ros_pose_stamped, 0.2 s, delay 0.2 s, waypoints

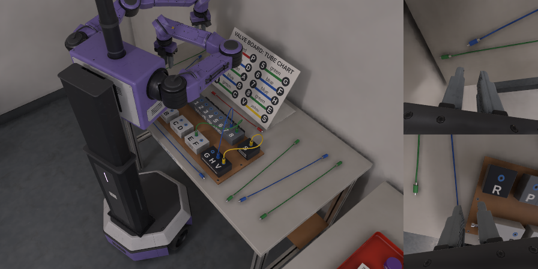R 355 32 989, 4 1 -100, 12 -99 0, 23. L 653 59 989, 14 15 -98, -76 65 -1, 23. Base. Camera -649 -889 2045, 53 39 -76, 57 -82 -2
right_pose: {position: {x: 0.3548, y: 0.0319, z: 0.9891}, orientation: {x: -0.998, y: -0.058, z: -0.018, w: 0.002}}
right_gripper: {position: 0.0235}
left_pose: {position: {x: 0.6530, y: 0.0587, z: 0.9890}, orientation: {x: -0.414, y: 0.904, z: 0.040, w: 0.094}}
left_gripper: {position: 0.0235}
base: {forward: 0.0000, left: 0.0000, turn_left: 0.000}

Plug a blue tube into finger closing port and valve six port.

right_pose: {position: {x: 0.3118, y: 0.0526, z: 0.9808}, orientation: {x: -0.997, y: -0.026, z: 0.072, w: -0.001}}
left_pose: {position: {x: 0.6511, y: 0.0621, z: 0.9804}, orientation: {x: -0.244, y: 0.959, z: 0.034, w: 0.140}}
